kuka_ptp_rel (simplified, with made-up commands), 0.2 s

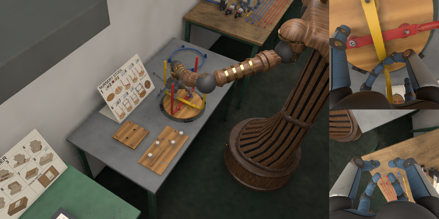R joints 83 86 -82 117 90 -98 98, 540 -487 388, 0 0 -100, 43 -90 0, 40, tips 0 -30 179, 30 0 179, 0 30 179, -29 0 178. L joints 53 76 -115 88 76 -65 -16, 681 347 48, 0 0 -100, -54 84 0, 8, tips 0 13 163, 121 0 174, 0 -14 163, -122 0 174. Torso joints 377. Base. Camera -42 1617 1579, 35 -55 -75, -84 -54 1

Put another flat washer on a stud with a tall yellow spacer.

R: GRIP(40.0)
L: GRIP(0.0)
L: SET_thumb({thumb_x 0.0, thumb_y 1.1, thumb_z 1.1})
L: SET_middle({middle_x 0.0, middle_y -3.0, middle_z 2.0})
